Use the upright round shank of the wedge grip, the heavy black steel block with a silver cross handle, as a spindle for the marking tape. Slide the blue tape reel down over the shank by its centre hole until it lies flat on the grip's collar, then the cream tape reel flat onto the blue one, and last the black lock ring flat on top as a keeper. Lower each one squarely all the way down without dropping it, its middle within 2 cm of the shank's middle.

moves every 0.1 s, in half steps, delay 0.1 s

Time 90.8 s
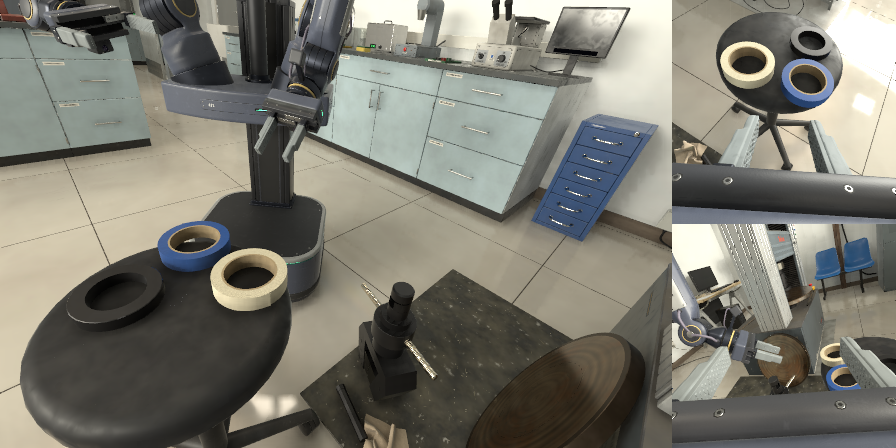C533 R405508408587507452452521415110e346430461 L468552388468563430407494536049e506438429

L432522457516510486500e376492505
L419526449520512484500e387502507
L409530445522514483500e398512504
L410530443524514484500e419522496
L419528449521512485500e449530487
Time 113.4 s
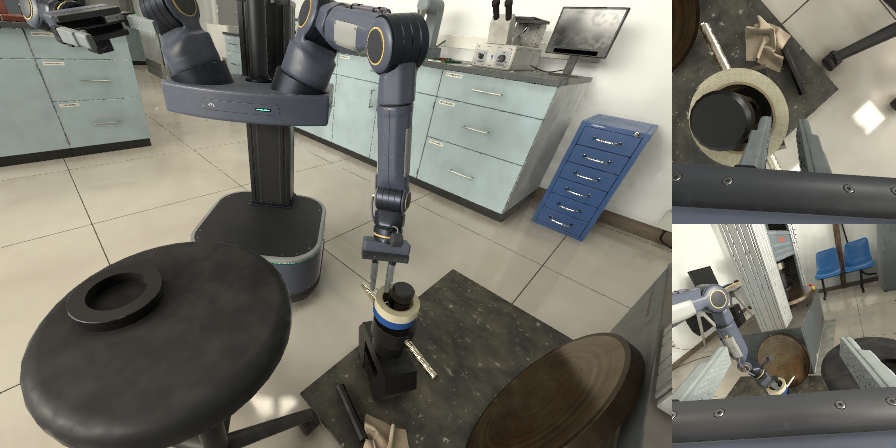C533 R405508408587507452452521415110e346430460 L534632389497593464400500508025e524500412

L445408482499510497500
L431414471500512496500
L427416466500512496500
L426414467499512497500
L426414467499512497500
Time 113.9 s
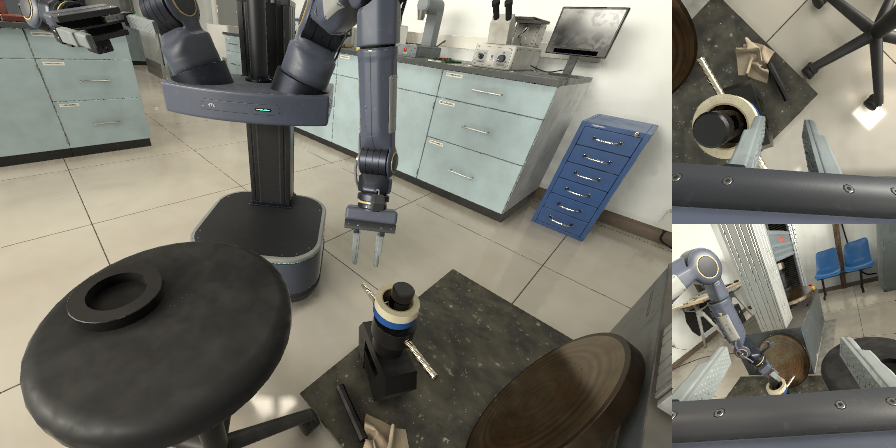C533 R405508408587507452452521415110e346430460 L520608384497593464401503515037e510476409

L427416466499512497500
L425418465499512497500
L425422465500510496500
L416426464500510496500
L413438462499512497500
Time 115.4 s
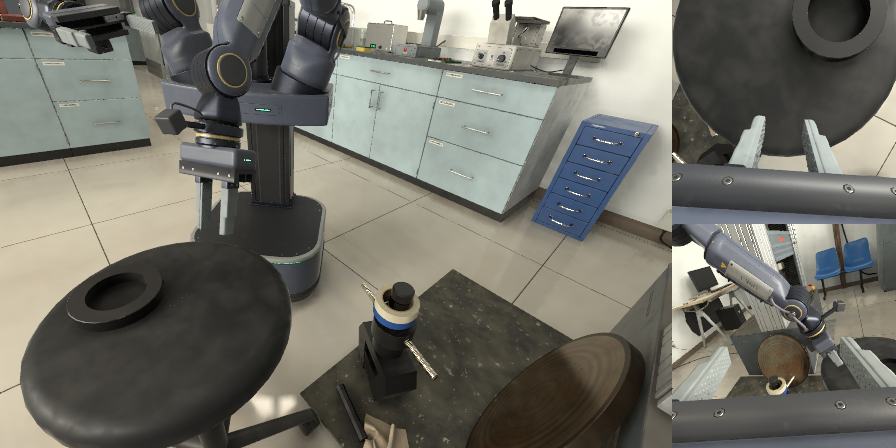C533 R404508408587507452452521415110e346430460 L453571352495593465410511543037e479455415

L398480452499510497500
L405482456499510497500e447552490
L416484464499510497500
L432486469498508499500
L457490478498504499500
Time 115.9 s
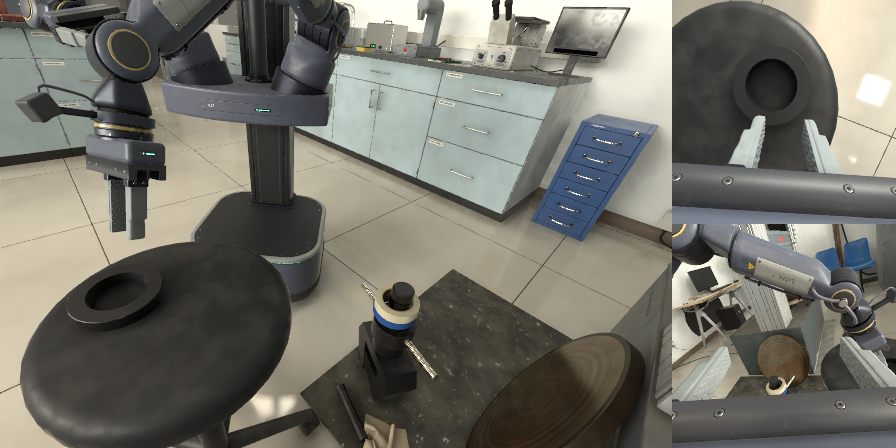C533 R404508408587507452452521415110e346430461 L425566339495594465416515552037e467467412

L474494488
hold
L500498500
hold
hold
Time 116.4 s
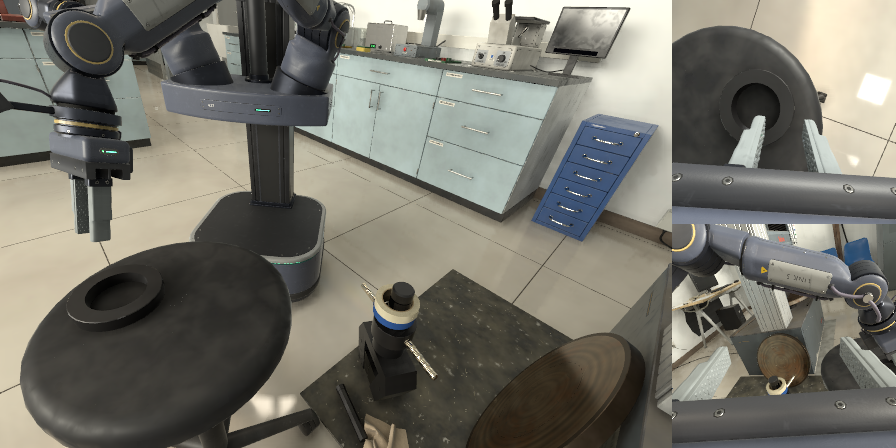C533 R404508408587507452452521415110e346430461 L418565336495594465417515554037e463472412

hold
L501518498
L502540494
L501560491
L500564488
L499562490
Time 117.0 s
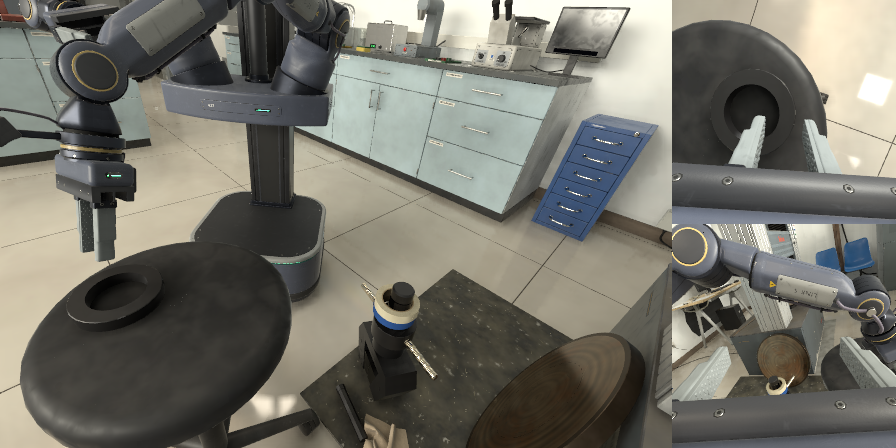C533 R404508408587507452452521415110e346430461 L418574334495594465417515554037e462478410

L501550491
L502532494
L501514498
L500504500
hold
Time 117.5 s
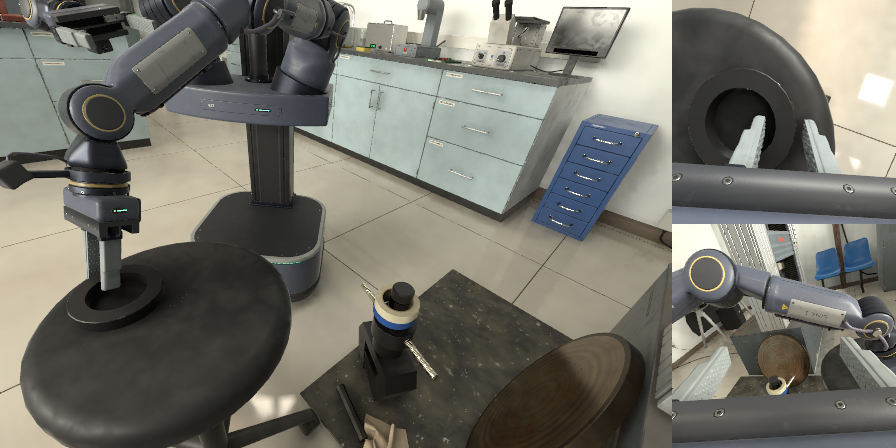C533 R404508408587507452452521415110e346430461 L418583332495593465417515554037e460489409

hold
L502502501500500500463
hold
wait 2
L503500499498500499500
hold
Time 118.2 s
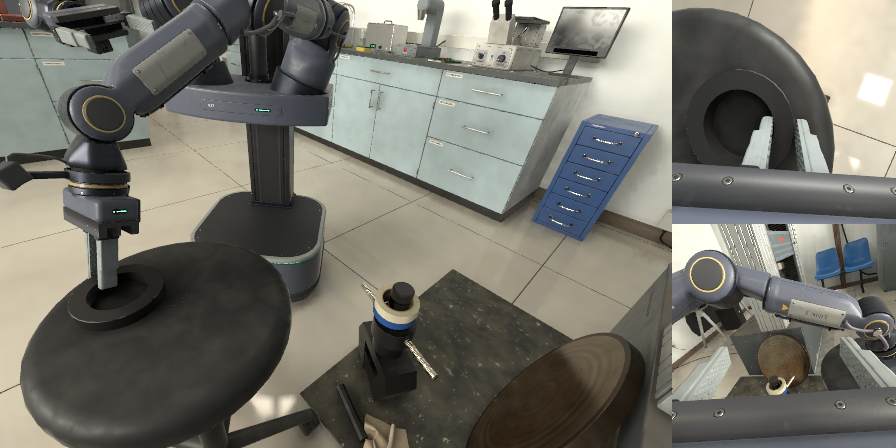C533 R404508408587507452452521415110e346430461 L418583332494594465417515554022e460490409

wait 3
L502496501
L502490501
L502474501
L502454501
L501438498
L502434501
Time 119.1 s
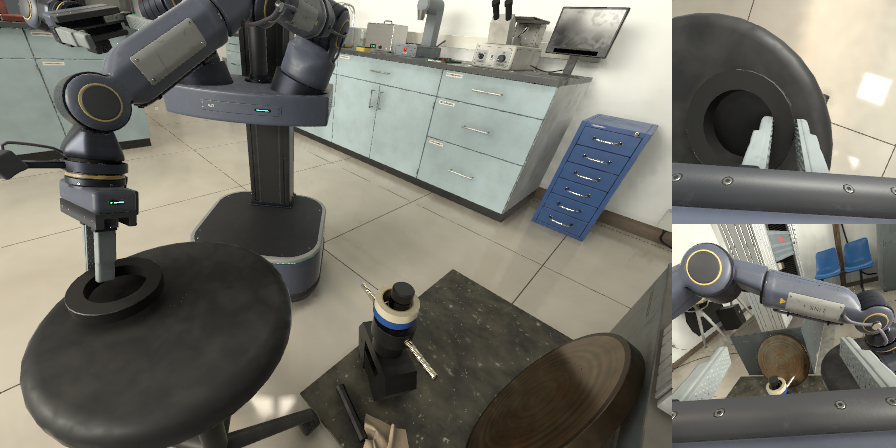C533 R404508408587507452452521415110e346430461 L418578333494594466417515554022e461487409

L502446501
L502462501
L502480501
hold
hold
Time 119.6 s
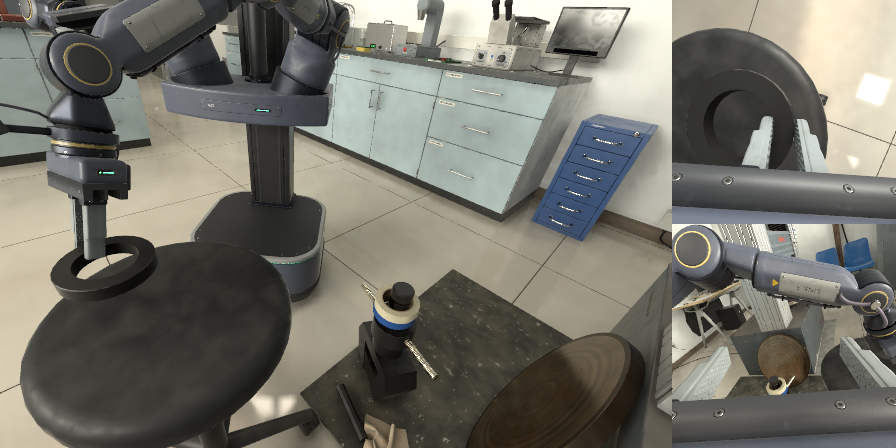C533 R404508408587507452452521415110e346430461 L418570332494594465417515554022e463480410

hold
L503508507497500501500
L507522511496500502500
L509536515498500503500
L509534513498500503500
L507530511498500503500
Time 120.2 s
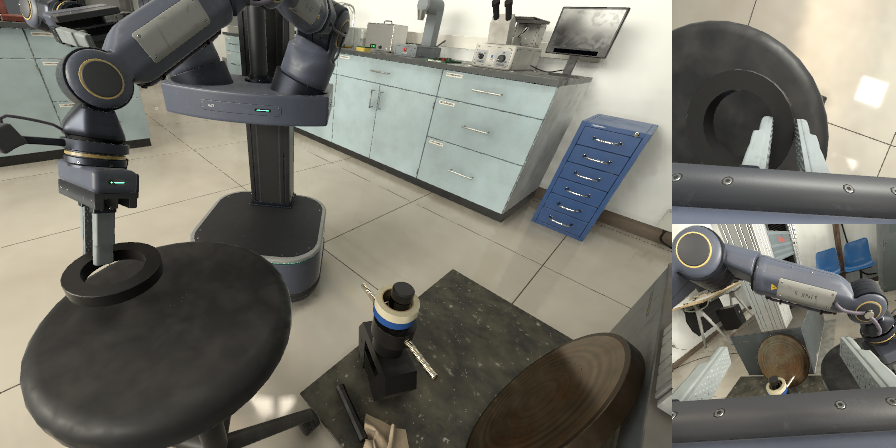C533 R404508408587507452452521415110e346430461 L419574334492593465417513554022e464480409

L505520508
L504514505
L502512504
hold
L500500500500500500516
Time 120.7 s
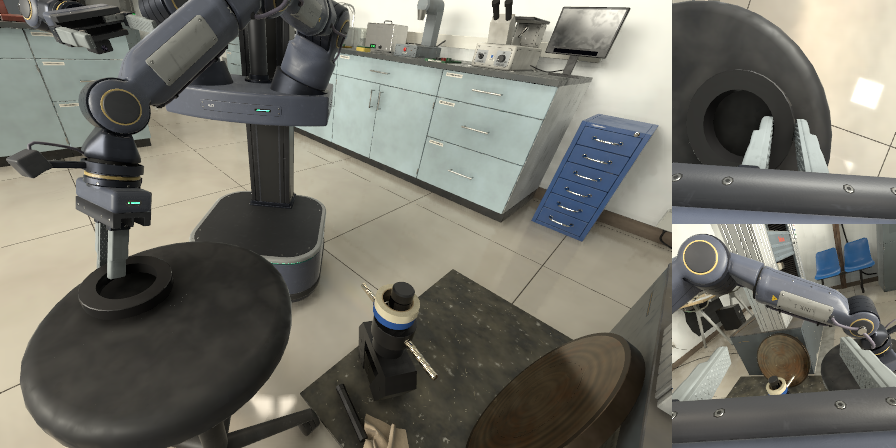C533 R404508408587507452452521415110e346430461 L419581336490593465417512554022e465483408

hold
hold
hold
hold
hold
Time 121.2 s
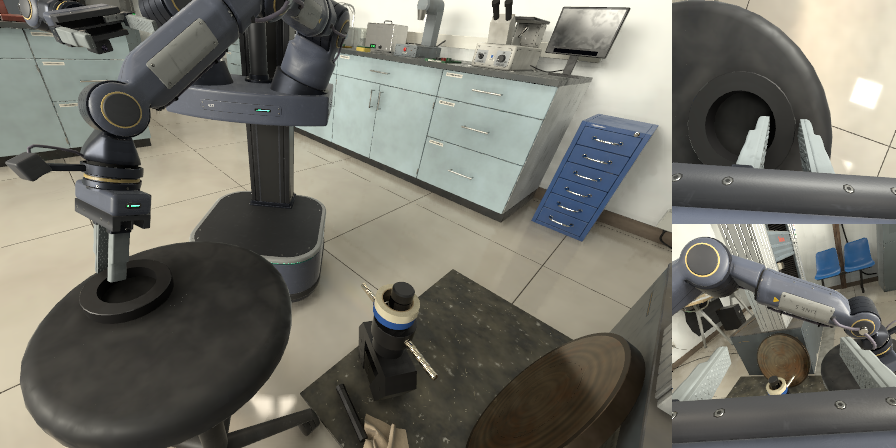C533 R404508408587507452452521415110e346430461 L419581335490593465417511554036e465484408

hold
L502500501500496500500
L501500498499490497500
L500502496500484496500
L498502496500480496500
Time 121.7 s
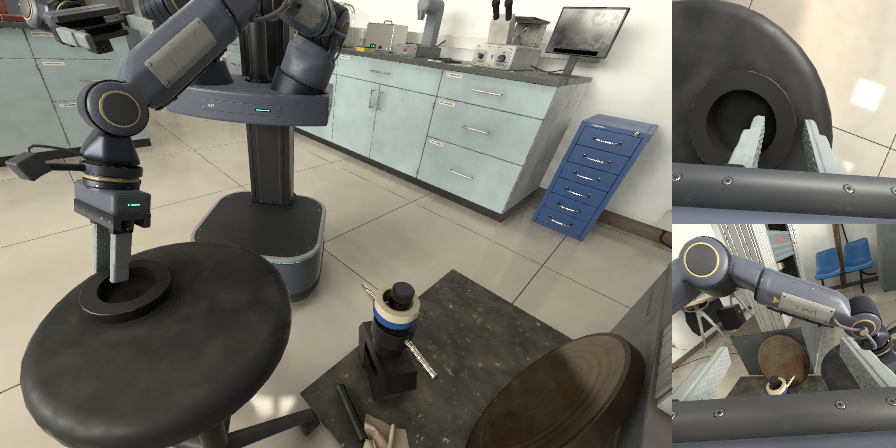C533 R404508408587507452452521415110e346430461 L419582335492593464415512551038e464484409

L500504496500478496500
L500504496500482496500
L502504497499486497500
L503502499499490497500
hold
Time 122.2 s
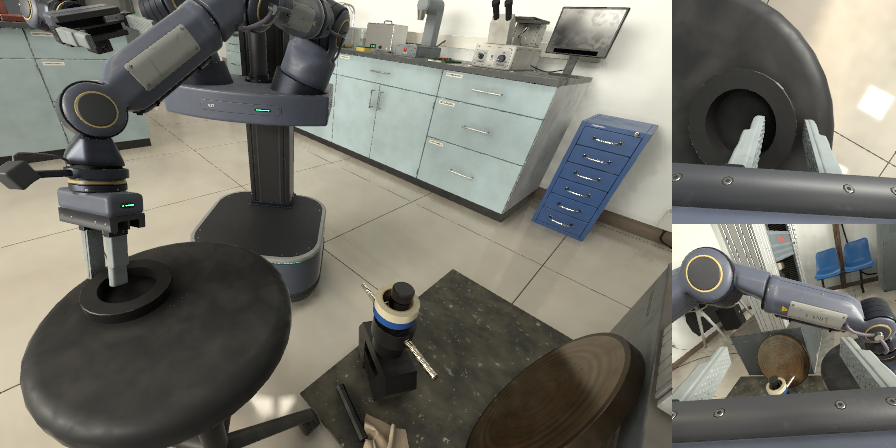C533 R404508408587507452452521415110e346430461 L419583334501593464408515537038e458489410

hold
hold
L501502498500500500462
Le495506504
hold
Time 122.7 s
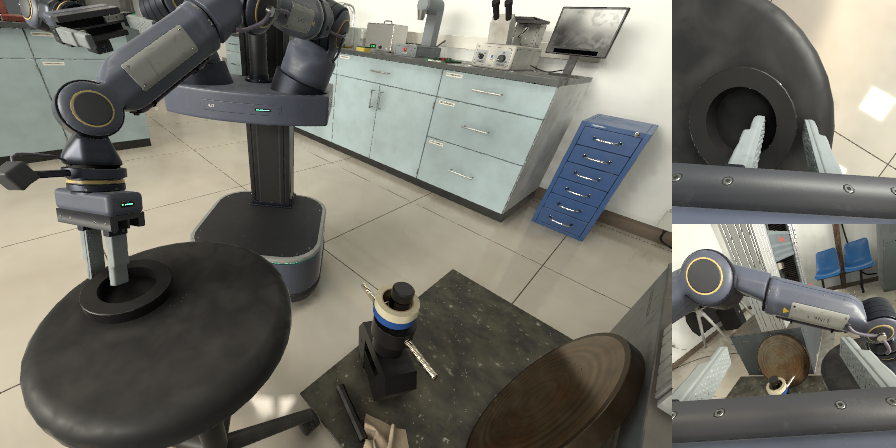C533 R404508408587507452452521415110e346430461 L419583334502594465408516535038e457490410

L500502500497500501500
hold
hold
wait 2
L503498502
L503494502
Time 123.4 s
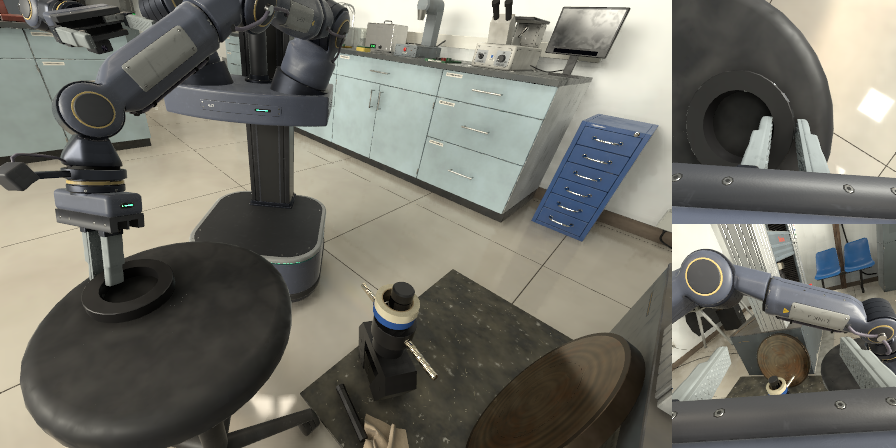C533 R404508408587507452452521415110e346430461 L419583333502593464408515535023e457489411

L503482502
L503464502
L501444498
L501438498
L502440501
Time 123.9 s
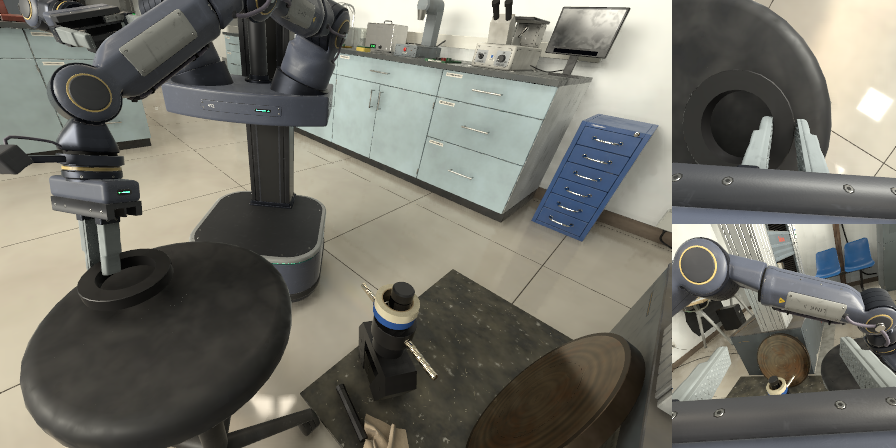C533 R404508408587507452452521415110e346430461 L419577334501594465408515535022e458485411

L502454501
L502470501
L502486501
hold
hold
L520496510
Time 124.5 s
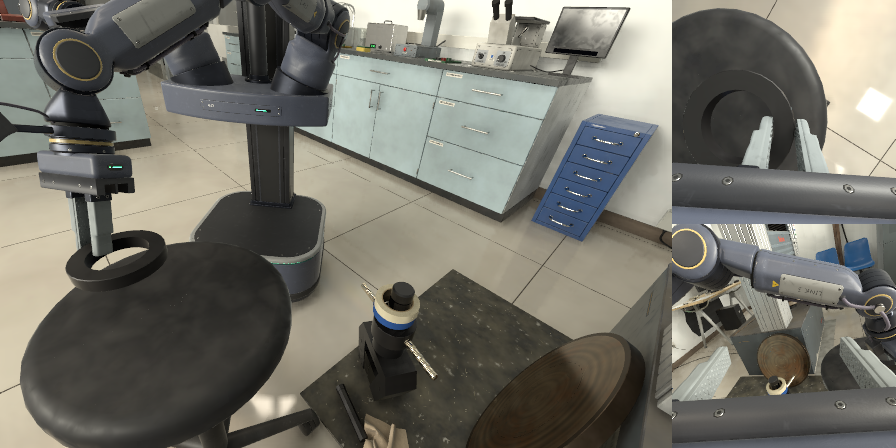C533 R404508408587507452452521415110e346430461 L419570334501594465408515535022e459479411

L544498521499498497500e518464502
L574498533499496497500e533442504
L594500543499494497500e544436504
L607502549498492499500e550436508
L607504551500492500500e547442511
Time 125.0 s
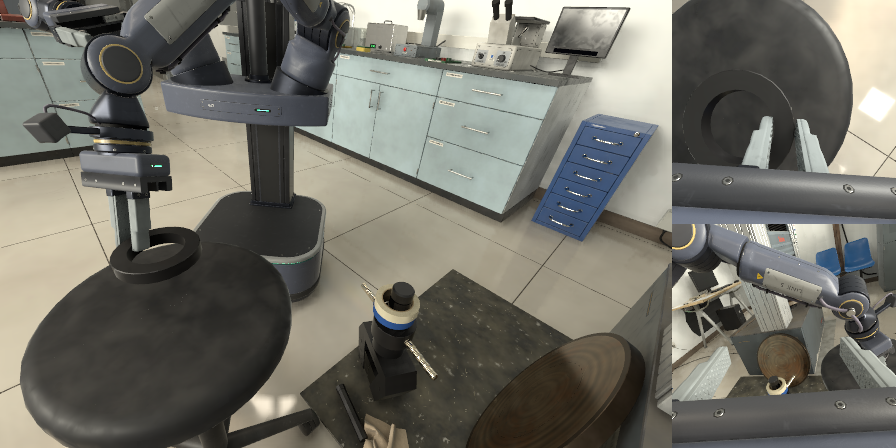C533 R404508408588507452452521415110e346430461 L432571339502593465407515533022e466468412

L609502552501494498500e545450512
L610502551501494498500e545456512
L608502550501494498500e537464512
L608504550501492498500e539468513
L609504552501492498500e539472513
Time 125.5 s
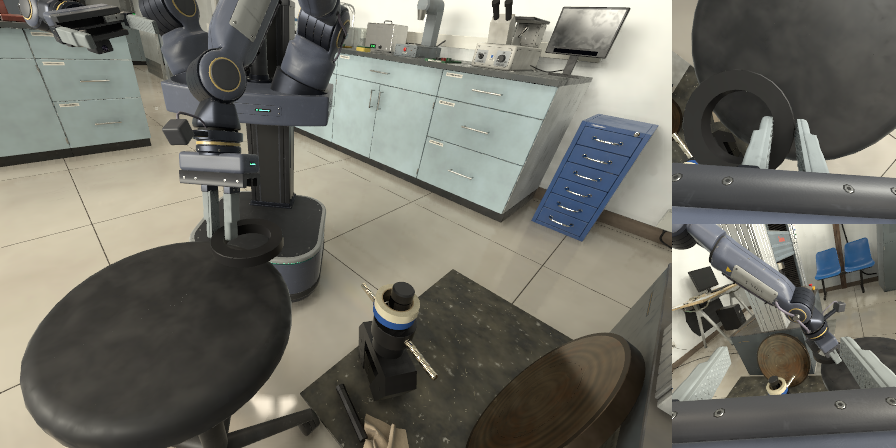C533 R404508408588507452452521415110e346430461 L459573352503594465405514528022e479455415

L607504551500494500500e537476512
L608506550500494500500e537482509
L607514549501494498500e536492504
L604526549501492498500e531508496
L602540548501492498500e522522488
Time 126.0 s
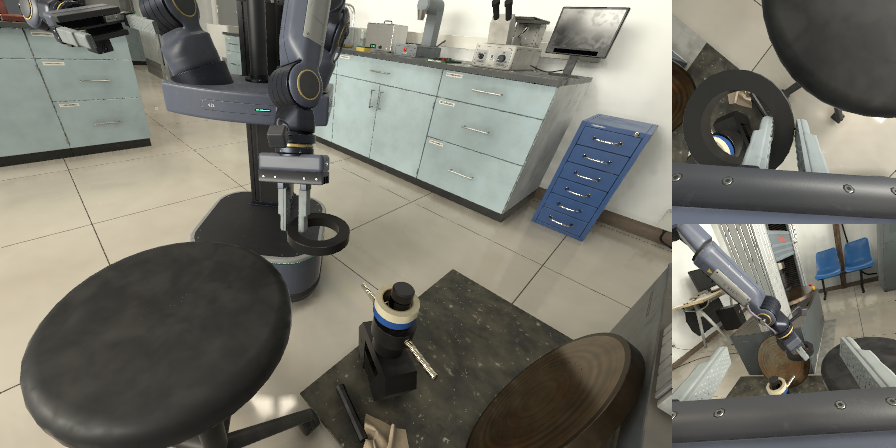C533 R405508408588507452452521415110e346430461 L486576364504594466403512523022e490450417

L593554544501492498500e511540479
L588564541501492498500e507556471
L580570534499492497500e506566468
L576574536499494497500e509576468
L576578536499494497500e514584471
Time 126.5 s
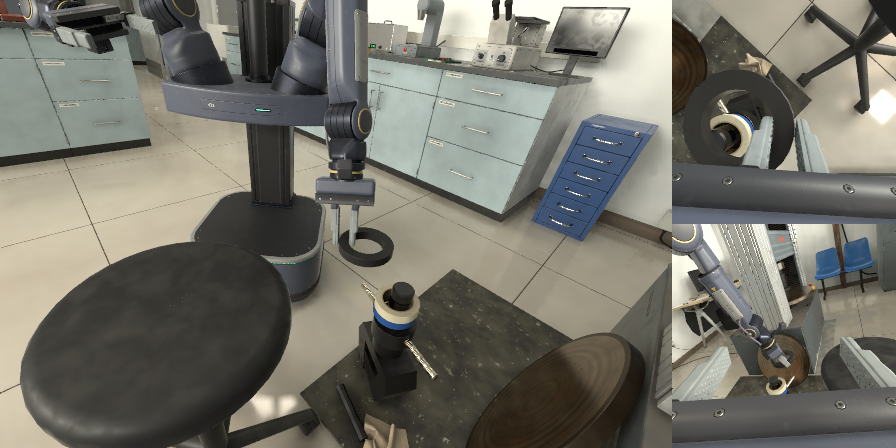C533 R405508408587507452452521415110e346430461 L509591375505595468402511516022e497460412

L575576535499492497500e522584476
L573576534501492498500e532586483
L571574533501492498500e538588489
L565570532501494498500e536580495
L554562527e532574499
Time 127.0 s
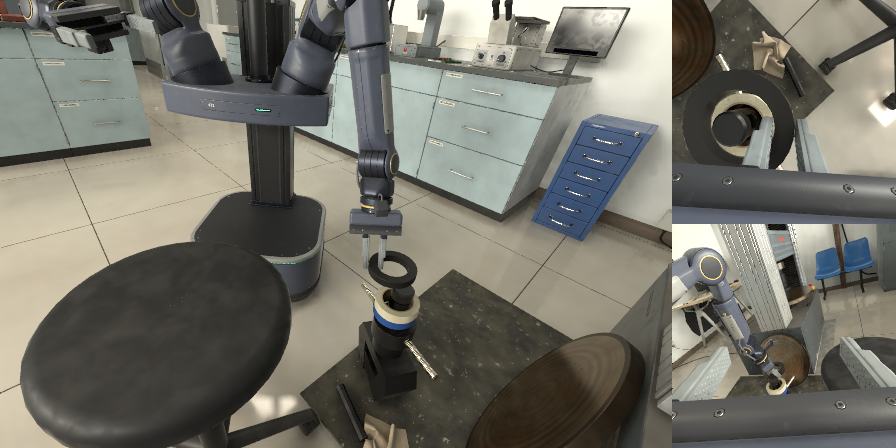C533 R405508408587507452452521415110e346430461 L528613383506595469401510510022e506481407

L533542516499496497500e513554499
L520526510e506538499
L508510503e497522498
Le492508497
Le492504497
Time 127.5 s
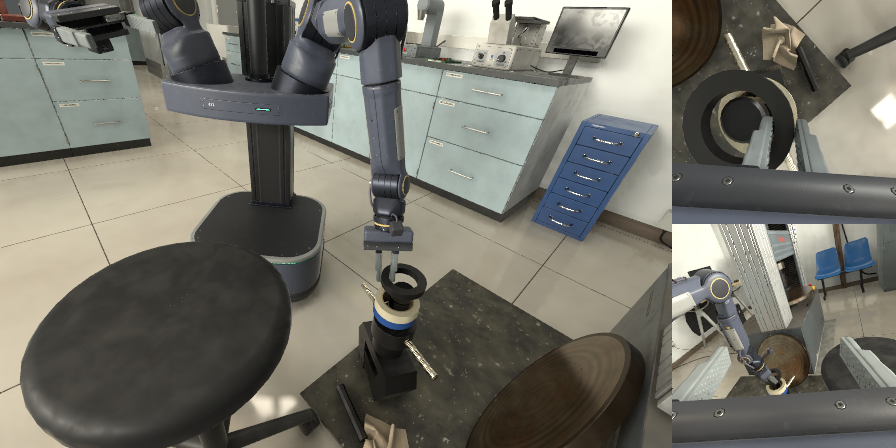C533 R405508408587507452452521415110e346430460 L537625387507595469401510508022e512493408

Le492500497
Le492504497
Le492504497
L502496501e492506497
L502506501498500496500e475516491
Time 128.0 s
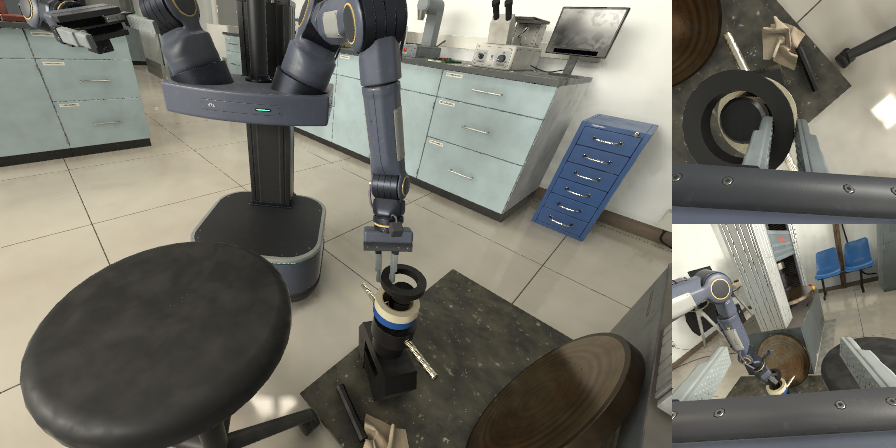C533 R405508408587507452452521415110e346430460 L537625387507595469401510508022e512493408

L502516501497500493500e461534490
L500522500497500493500e463540491
L499522502e479532496
L499520502e491530499
L500518500499500497500e493524500
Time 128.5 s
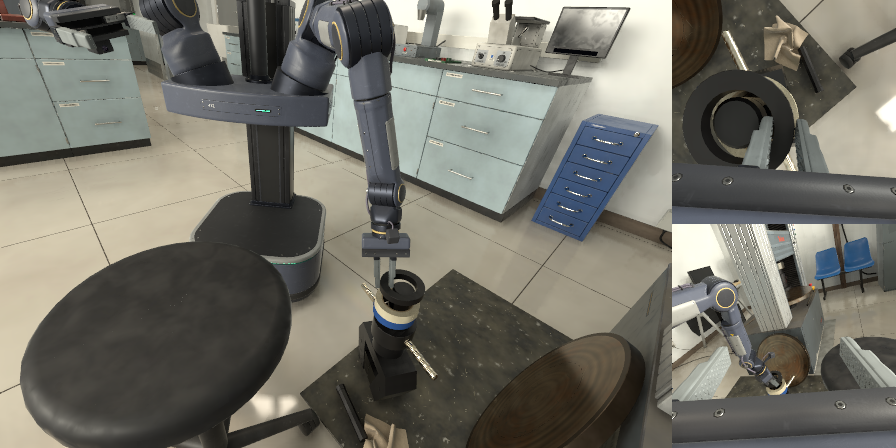C533 R405508408587507452452521415110e346430461 L537629387509594468401512508022e508500406

L498516499e491528499
L498512499e491522499
L500512500e493518500
L502510501e493518500
L501510503e493516500
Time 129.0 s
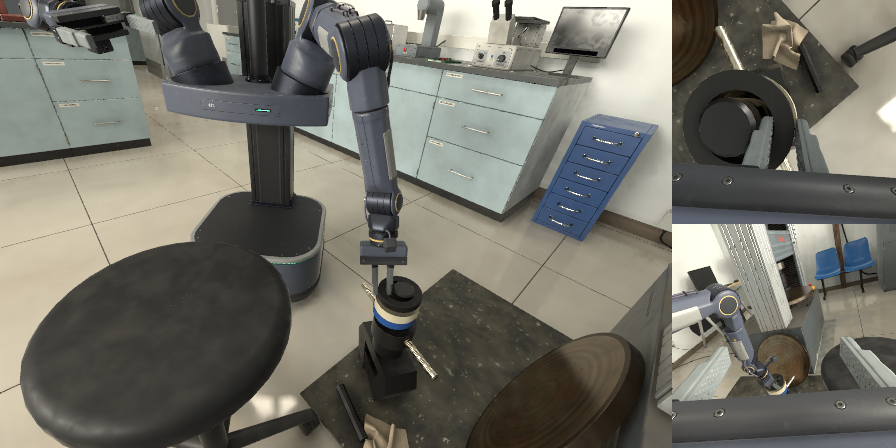C533 R405508408587507452452521415110e346430461 L536635387509594468401513508022e508505407

L501508503e497518501
L500502500e496510500
L500498500e494508498
Le488506497
hold
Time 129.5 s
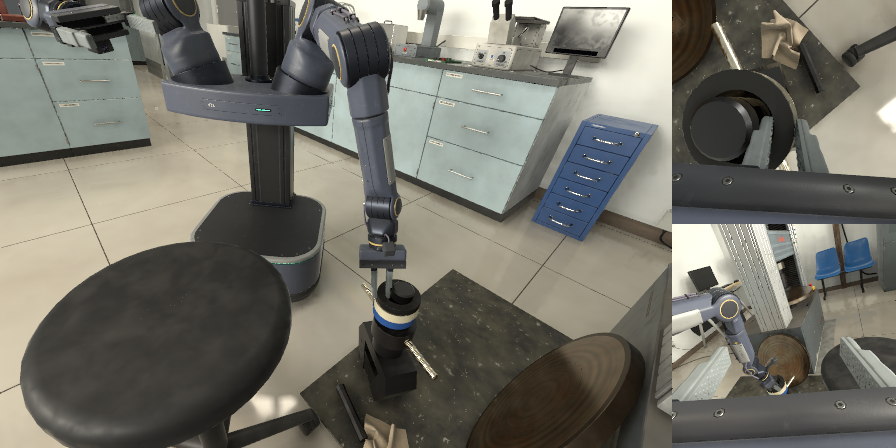C533 R405508408587507452452521415110e346430460 L536638387509594467401512508022e508508407

hold
L500500500500500500515
L500500500500500500504
hold
hold
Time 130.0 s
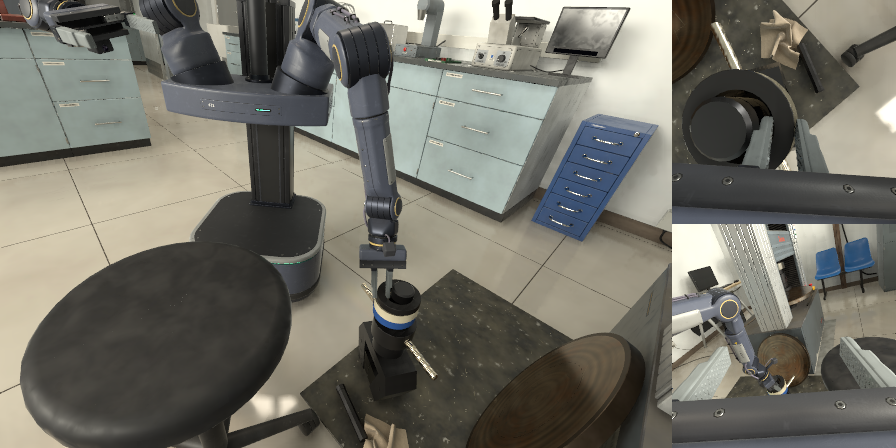C533 R405508408587507452452521415110e346430461 L536638387509594468401512507022e509508407

L502498501
L501490503
L498480503
L495464508
L490450512500500500540
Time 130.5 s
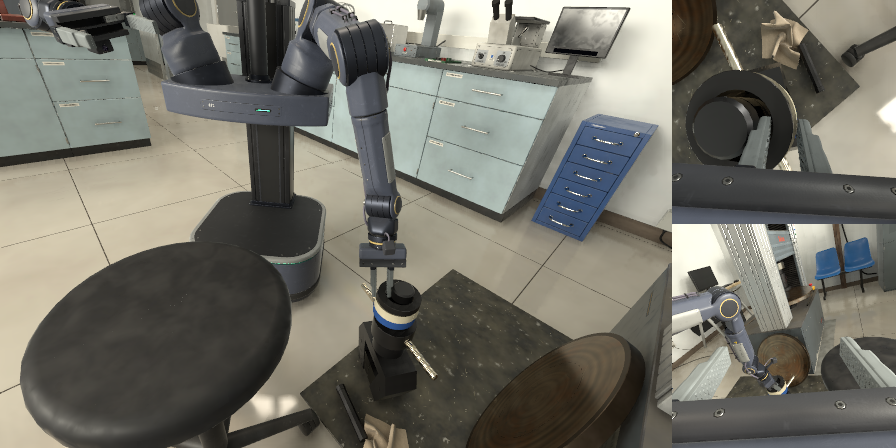C533 R405508408587507452452521415110e346430461 L536636387509594468401513508026e507506407

L486428522500500500540
L487410527500500500540
L493406529500500500540e479414499
L497416524500500500540
L500440519500500500540
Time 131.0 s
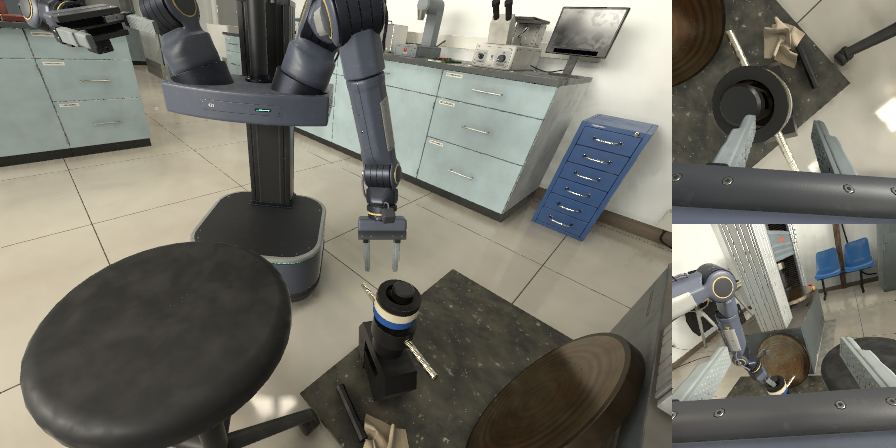C533 R405508408587507452452521415110e346430460 L534618392510594467401513507063e502489405

L501462513502500501536
L500482507
hold
L499498502
hold
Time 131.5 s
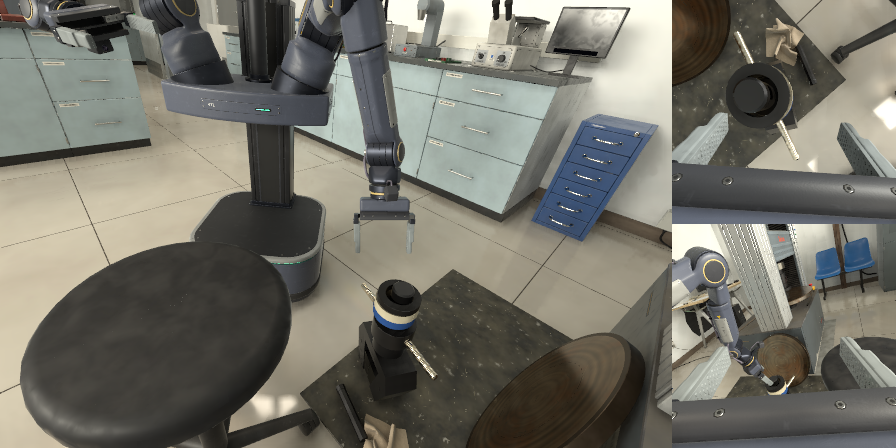C533 R405508408587507452452521415110e346430460 L534609395509594468401512508110e502480407

hold
hold
hold
hold
hold
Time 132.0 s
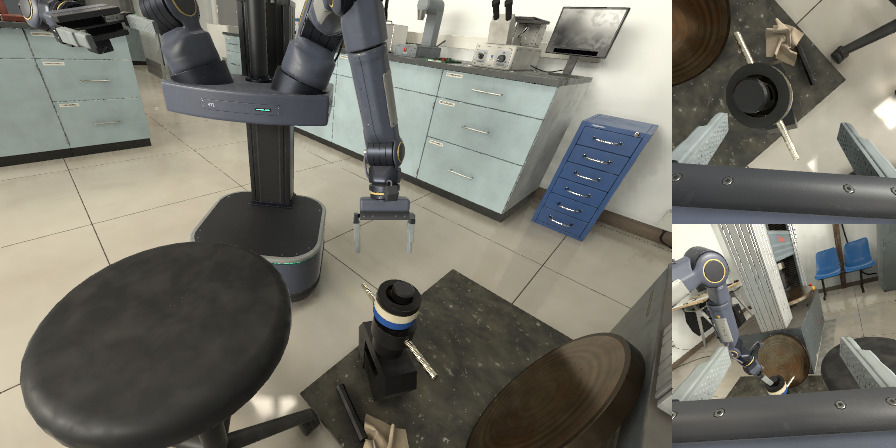C533 R405508408587507452452521415110e346430460 L534609395509594468401512508110e502480407

hold
hold
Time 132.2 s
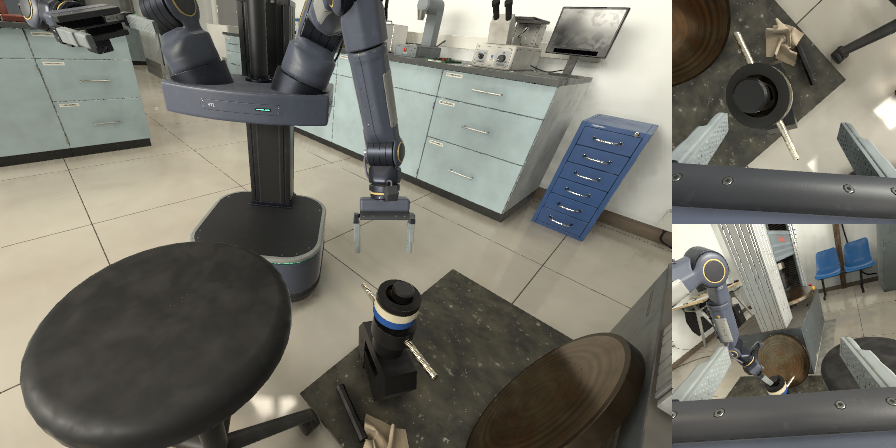C533 R405508408587507452452521415110e346430460 L534609395509594468401512508110e502480407

hold
hold
hold
hold
hold
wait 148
done
